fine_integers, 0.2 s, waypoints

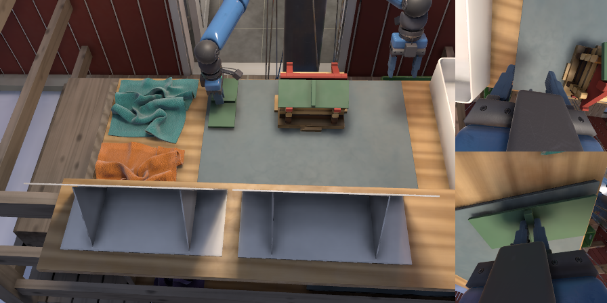R 379 -302 47, 0 10 -100, -100 1 0, 13. L 395 280 199, 26 0 -97, 0 -100 0, 60. Base. Camera 1501 -99 1366, -56 -10 -82, -7 99 -7
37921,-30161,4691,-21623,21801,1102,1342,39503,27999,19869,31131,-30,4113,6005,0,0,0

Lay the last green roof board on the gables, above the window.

37921,-30161,6191,-21663,21625,1095,21,39550,27919,19919,31151,-60,4118,6005,3,-1,-2
